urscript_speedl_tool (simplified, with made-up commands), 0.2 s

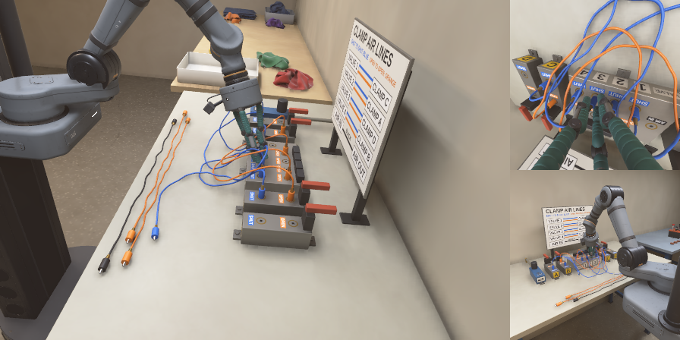R 55 463 780, 36 89 -29, -68 46 57, 18. Base. Camera 1362, 5 54 84, 100 -10 0

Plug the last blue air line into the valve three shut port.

speedl(in_tool([0.002, 0.015, 0.023, -0.05, -0.02, 0.00]), a=5)
rq_move(255)
set_base([0.000, 0.000, 0.00])
